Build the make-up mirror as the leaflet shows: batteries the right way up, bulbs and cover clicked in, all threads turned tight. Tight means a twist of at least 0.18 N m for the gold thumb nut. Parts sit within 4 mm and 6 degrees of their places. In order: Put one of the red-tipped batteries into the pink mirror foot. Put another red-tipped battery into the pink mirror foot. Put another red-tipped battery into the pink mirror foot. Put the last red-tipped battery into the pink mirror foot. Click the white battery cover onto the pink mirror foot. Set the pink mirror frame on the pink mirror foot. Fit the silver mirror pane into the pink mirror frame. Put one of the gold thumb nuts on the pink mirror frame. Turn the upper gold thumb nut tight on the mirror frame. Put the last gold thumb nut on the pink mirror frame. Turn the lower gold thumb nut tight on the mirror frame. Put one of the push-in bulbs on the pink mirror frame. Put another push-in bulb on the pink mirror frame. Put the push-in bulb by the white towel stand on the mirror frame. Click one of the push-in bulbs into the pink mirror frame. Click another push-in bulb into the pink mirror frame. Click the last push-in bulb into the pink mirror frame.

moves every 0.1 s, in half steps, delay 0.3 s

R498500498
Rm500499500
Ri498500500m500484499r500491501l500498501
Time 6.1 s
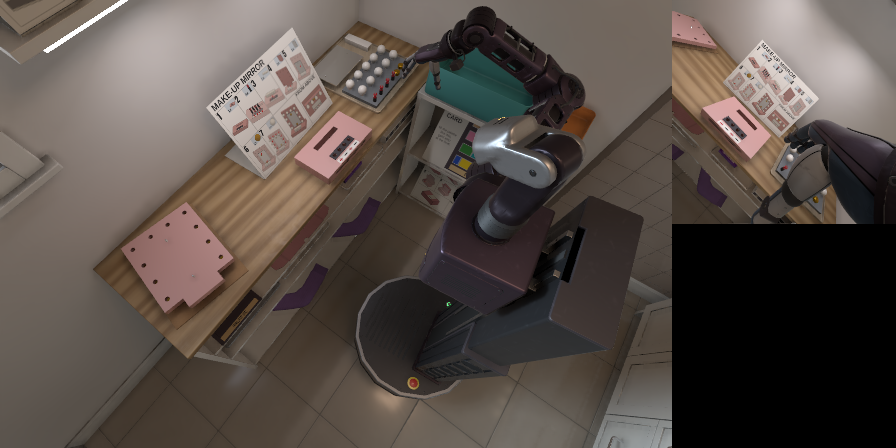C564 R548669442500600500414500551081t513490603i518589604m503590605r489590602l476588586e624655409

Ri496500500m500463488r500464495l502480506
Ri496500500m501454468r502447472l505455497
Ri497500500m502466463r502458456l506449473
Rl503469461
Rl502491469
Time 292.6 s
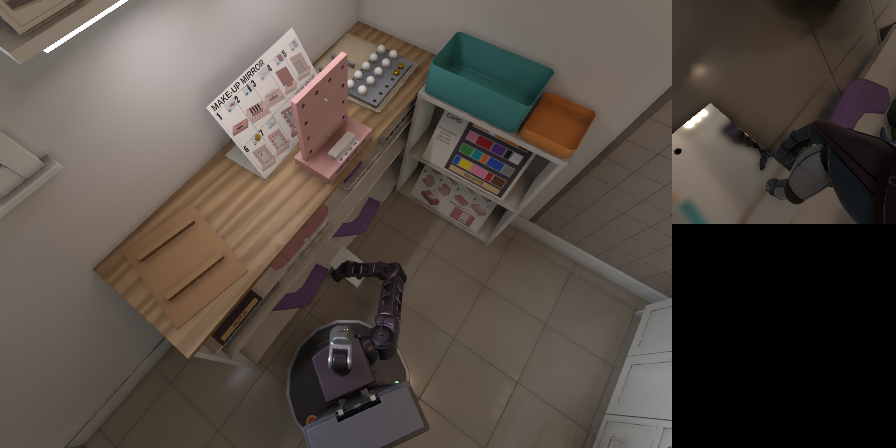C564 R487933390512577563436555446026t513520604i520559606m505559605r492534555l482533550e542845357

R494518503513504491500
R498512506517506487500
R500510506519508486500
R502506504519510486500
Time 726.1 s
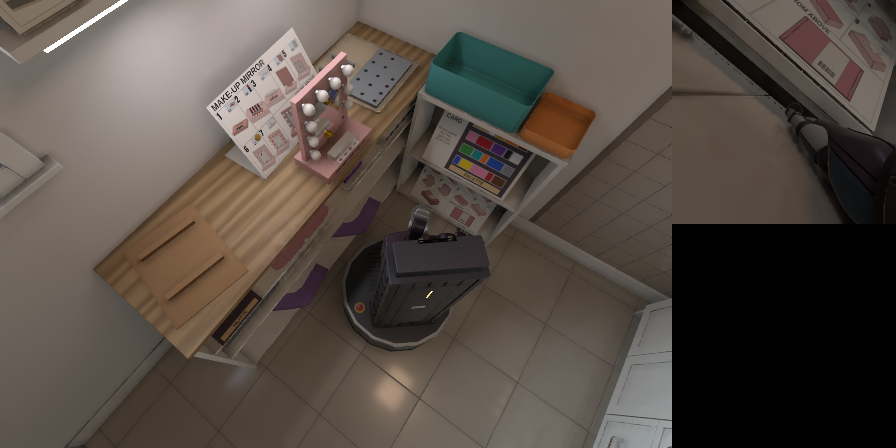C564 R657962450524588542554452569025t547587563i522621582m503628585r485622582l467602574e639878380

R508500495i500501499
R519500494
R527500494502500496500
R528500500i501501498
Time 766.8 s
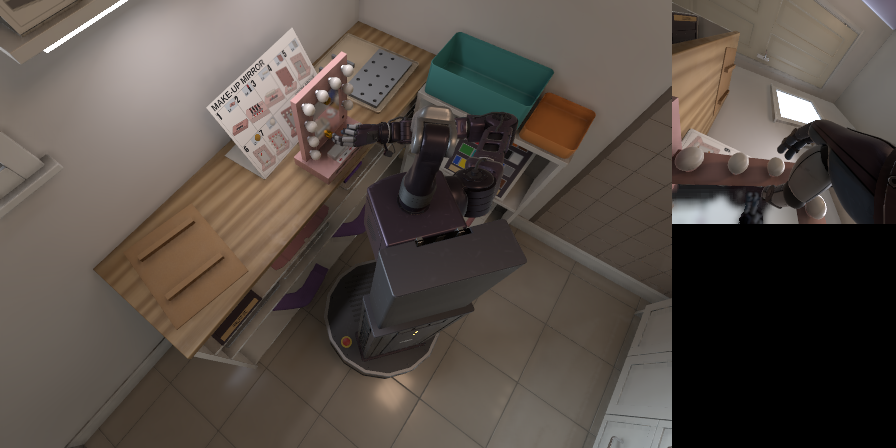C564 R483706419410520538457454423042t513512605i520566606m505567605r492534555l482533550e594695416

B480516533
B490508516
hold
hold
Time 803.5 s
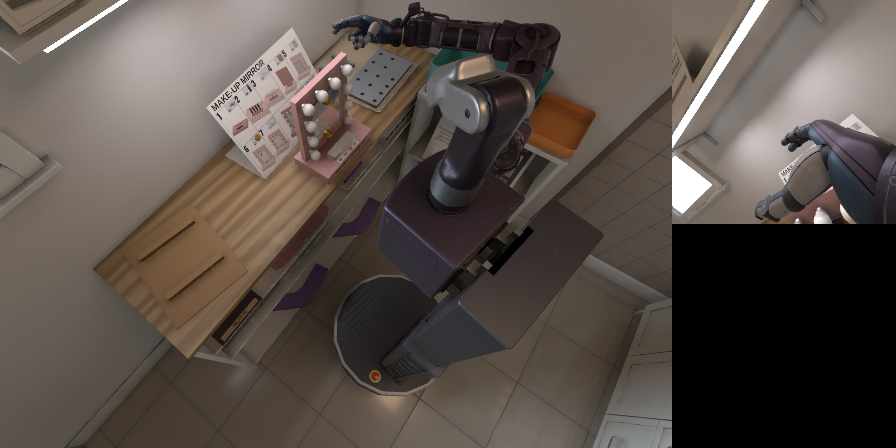C564 R493640445419500441441500581072t513497604i520582606m505582605r492534556l482533550e591629409

B501565493
B500561494
B500555495
B501549495
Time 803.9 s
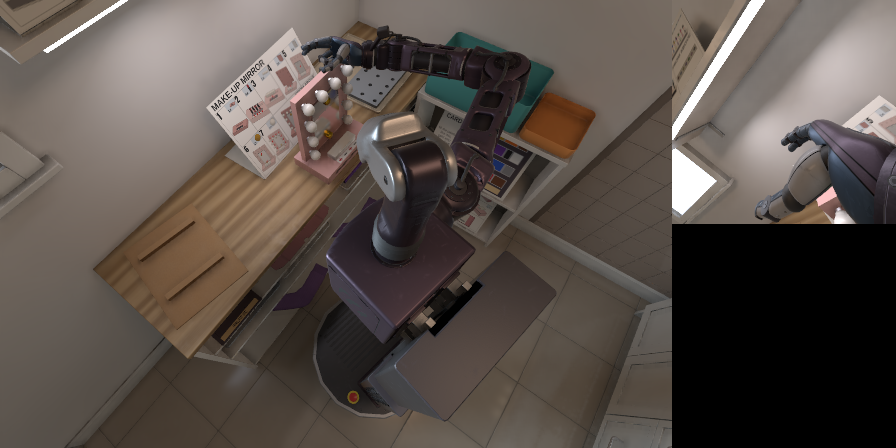C564 R474640426418500443443500582072t513497604i520582606m505582605r492534556l482533550e571629389

B501540496
B500533497
B500524498
B500514498
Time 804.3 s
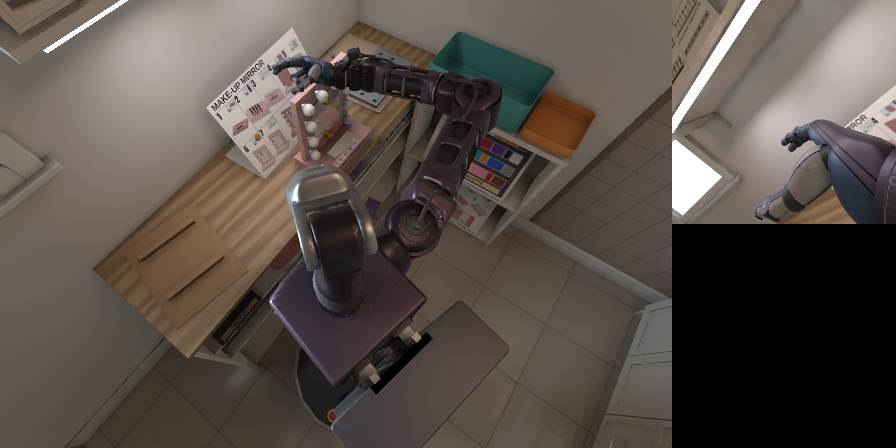C564 R459640411417500444444500583072t513497604i520582606m505582605r492534556l482533550e556629374

hold
hold
hold
hold
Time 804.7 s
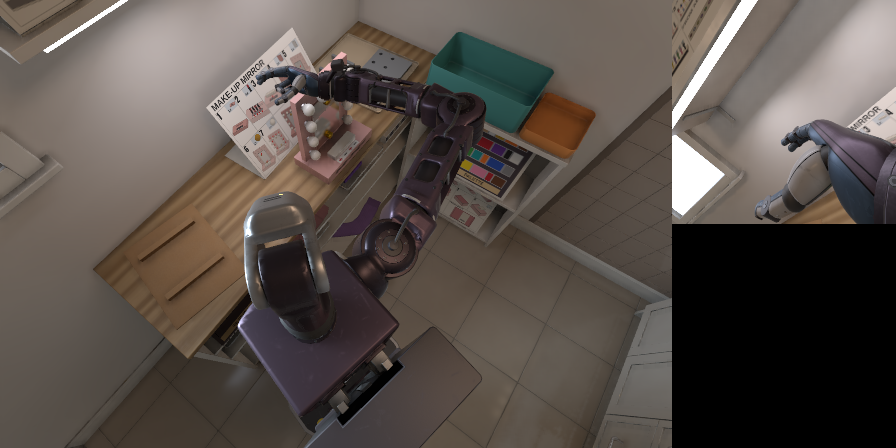C564 R453640406417500445445500583072t513497604i520582606m505582605r492534556l482533550e552629369

hold
R496498496
R496504498504500498500
R492518499510502495500
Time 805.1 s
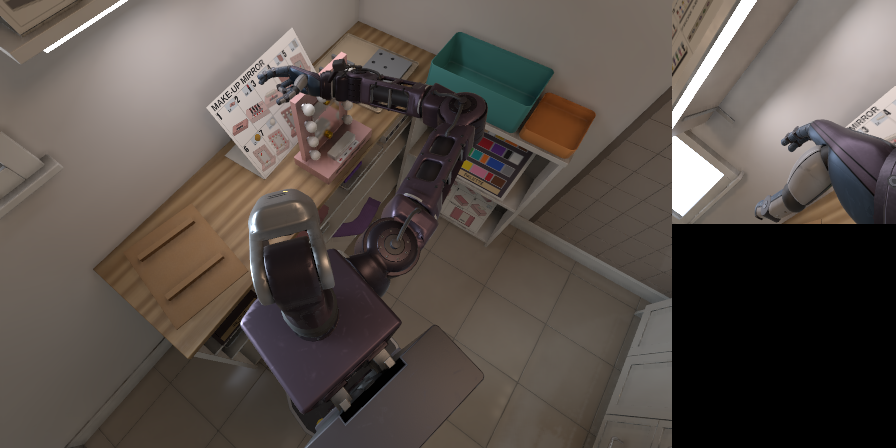C564 R453641407417500445445500583072t513497604i520582606m505582605r492534556l482533550e552629369

R482532499519504488500
R472548498530504482500
R464564497540504477500
R460580499548504474500
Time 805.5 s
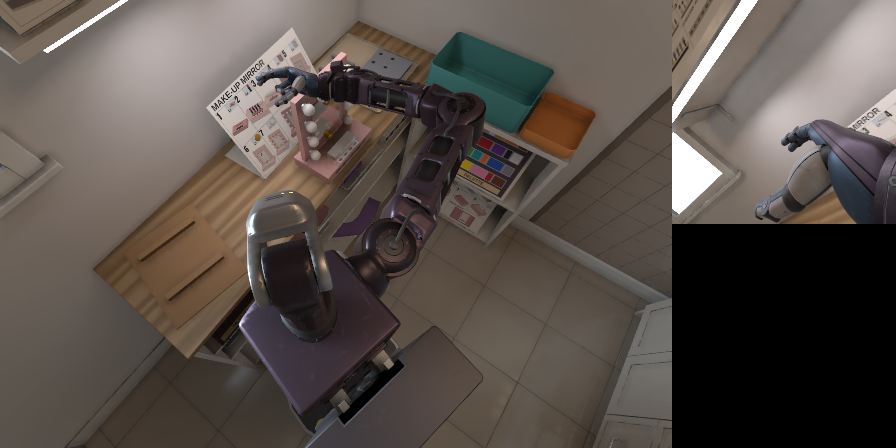C564 R451644407416508446446496584072t513497604i520582606m505582605r492534556l482533550e551629370

R458594497557504469500
R458602499565502467500
R458610499573500464500
R460614499579500464500
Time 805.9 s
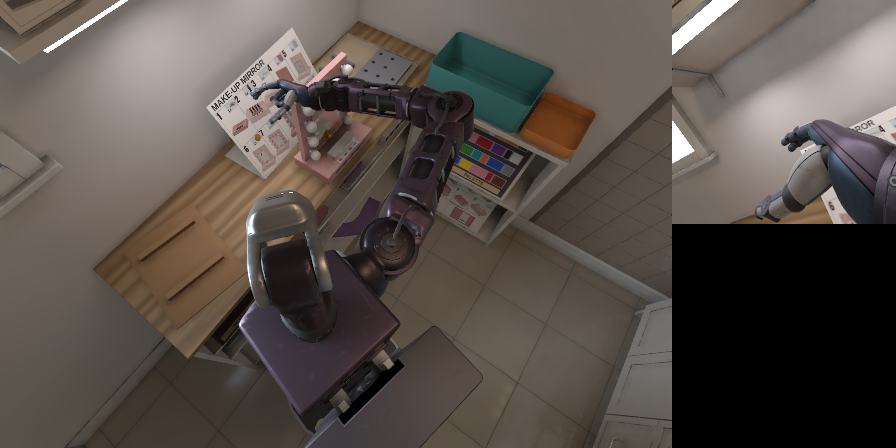C564 R445659407418535454446481582072t513497604i520582606m505582605r492534556l482533550e545632373

R466614497583500465500
R472612498583500463500e470580496
R480606498585502463500
R490594499583504465500e477582482
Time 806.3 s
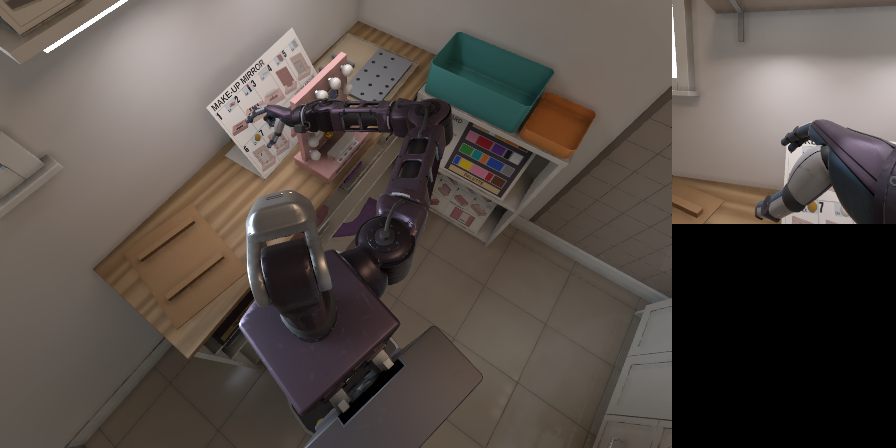C564 R436684408433572484437455564072t513497604i520582606m505582605r492534556l482533550e537645375

R502588496581508463500e484586473
R516578497578512460500e489588463
R532568497572518458500e496586453
R547560494564522457500e502582448
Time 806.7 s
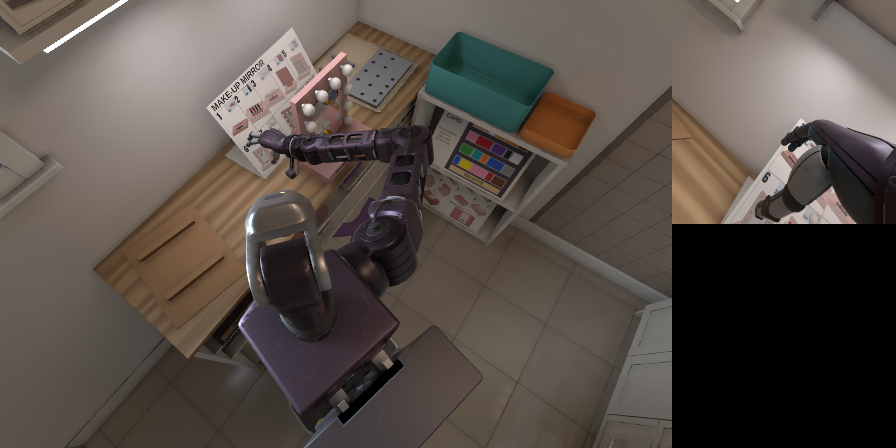C564 R434707410455582534424444533072t513497604i520582606m505582605r492534556l482533550e532662371

R557550491556524456500e507574444
R567544487550528454500e511566441
R573536486544528455500e513556441
R574530484536528459500e515546445
